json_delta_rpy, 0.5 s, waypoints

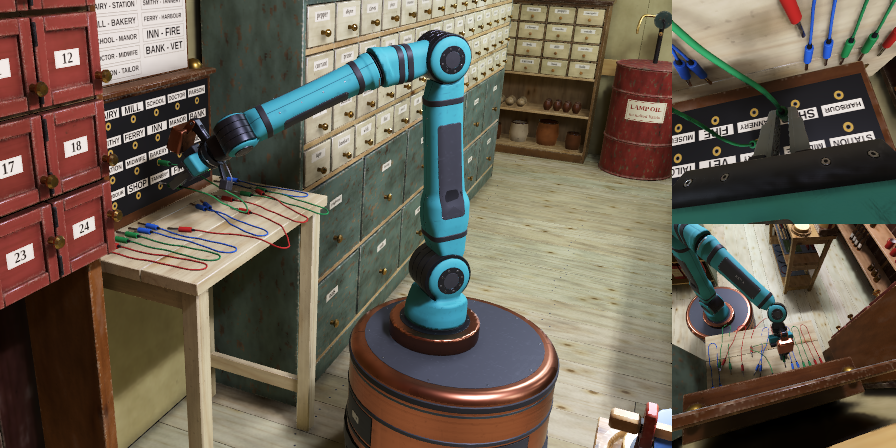R 654 390 114, 76 1 -65, -1 100 0, 12. Camera -355 1794 678, 35 -86 -36, -92 -39 4

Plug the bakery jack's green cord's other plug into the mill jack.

{"arm": {"position": {"x": 9.7, "y": 17.3, "z": 139.1}, "rotation": {"roll": -0.1, "pitch": -0.4, "yaw": -1.1}, "grip": 0.00}}
